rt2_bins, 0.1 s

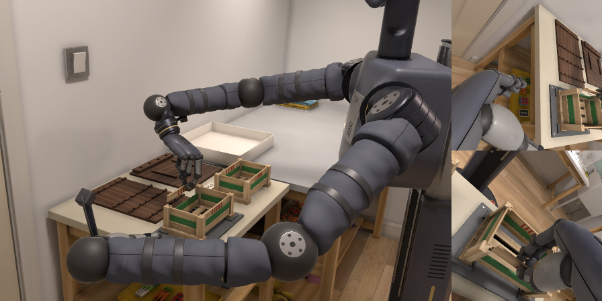R 522 -47 105, 1 19 -98, -92 40 6, 0, tips 14 40 124, 23 55 125, 6 55 125, -10 43 56, -22 42 51. L 567 280 112, -50 -83 -26, -81 33 49, 96, tips 15 12 123, 21 -106 124, 4 -106 125, -13 -107 122, -28 -104 102. Camera 314 1068 609, 9 -94 -34, -99 -11 4

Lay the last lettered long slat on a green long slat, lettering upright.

0 128 128 128 128 128 128 255 128 128 128 128 128 128 128 128 128 128 128 128 128 128 128 128 128 128 128 128 128 0 128 128 128 128 128 128 128 128 128 128 128 128 128 128 128
